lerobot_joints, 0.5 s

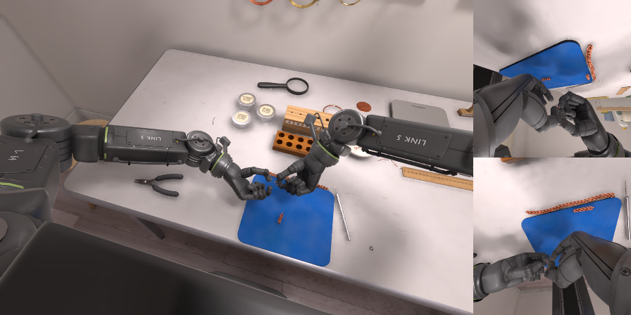R joints 81 32 -108 94 -55 63 -74, 382 -1 825, -59 78 -23, -4 -31 -95, 0, tips 14 33 90, 16 44 91, 6 37 57, -8 35 50, -18 34 46. L joints 54 49 -93 103 -31 39 -71, 382 7 823, 12 -96 24, 52 27 81, 5, tips 14 -27 91, 15 -52 92, 6 -37 62, -8 -34 55, -18 -33 50. Torso joints 667. Camera 121 20 1324, 52 15 -84, 28 -96 0
{"right_j1.pos": 81.1, "right_j2.pos": 31.7, "right_j3.pos": -108.1, "right_j4.pos": 94.3, "right_j5.pos": -54.9, "right_j6.pos": 62.5, "right_j7.pos": -73.6, "right_grip.pos": 0, "right_thumb_x.pos": 14.2, "right_thumb_y.pos": 33.2, "right_thumb_z.pos": 90.1, "right_index_x.pos": 15.9, "right_index_y.pos": 43.5, "right_index_z.pos": 91.2, "right_middle_x.pos": 5.6, "right_middle_y.pos": 36.9, "right_middle_z.pos": 56.7, "right_ring_x.pos": -8.3, "right_ring_y.pos": 34.7, "right_ring_z.pos": 50.4, "right_little_x.pos": -17.9, "right_little_y.pos": 33.9, "right_little_z.pos": 46.0, "left_j1.pos": 54.3, "left_j2.pos": 48.6, "left_j3.pos": -93.4, "left_j4.pos": 102.8, "left_j5.pos": -31.1, "left_j6.pos": 39.5, "left_j7.pos": -71.3, "left_grip.pos": 6, "left_thumb_x.pos": 14.3, "left_thumb_y.pos": -26.7, "left_thumb_z.pos": 90.7, "left_index_x.pos": 14.9, "left_index_y.pos": -51.8, "left_index_z.pos": 91.9, "left_middle_x.pos": 5.6, "left_middle_y.pos": -36.7, "left_middle_z.pos": 62.0, "left_ring_x.pos": -7.9, "left_ring_y.pos": -33.7, "left_ring_z.pos": 55.2, "left_little_x.pos": -18.0, "left_little_y.pos": -32.9, "left_little_z.pos": 50.0, "t1.pos": 667.2}

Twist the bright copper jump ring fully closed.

{"right_j1.pos": 81.0, "right_j2.pos": 31.6, "right_j3.pos": -108.1, "right_j4.pos": 94.2, "right_j5.pos": -54.9, "right_j6.pos": 62.6, "right_j7.pos": -73.7, "right_grip.pos": 0, "right_thumb_x.pos": 14.4, "right_thumb_y.pos": 35.2, "right_thumb_z.pos": 89.0, "right_index_x.pos": 15.9, "right_index_y.pos": 41.7, "right_index_z.pos": 90.2, "right_middle_x.pos": 5.6, "right_middle_y.pos": 36.9, "right_middle_z.pos": 57.2, "right_ring_x.pos": -8.4, "right_ring_y.pos": 34.9, "right_ring_z.pos": 50.2, "right_little_x.pos": -17.6, "right_little_y.pos": 33.9, "right_little_z.pos": 46.1, "left_j1.pos": 36.2, "left_j2.pos": 54.6, "left_j3.pos": -82.9, "left_j4.pos": 113.4, "left_j5.pos": -21.7, "left_j6.pos": 20.0, "left_j7.pos": -78.9, "left_grip.pos": 6, "left_thumb_x.pos": 14.4, "left_thumb_y.pos": -26.8, "left_thumb_z.pos": 90.7, "left_index_x.pos": 14.9, "left_index_y.pos": -51.7, "left_index_z.pos": 91.8, "left_middle_x.pos": 5.5, "left_middle_y.pos": -36.3, "left_middle_z.pos": 61.3, "left_ring_x.pos": -7.9, "left_ring_y.pos": -33.7, "left_ring_z.pos": 55.3, "left_little_x.pos": -17.9, "left_little_y.pos": -32.9, "left_little_z.pos": 50.1, "t1.pos": 667.2}
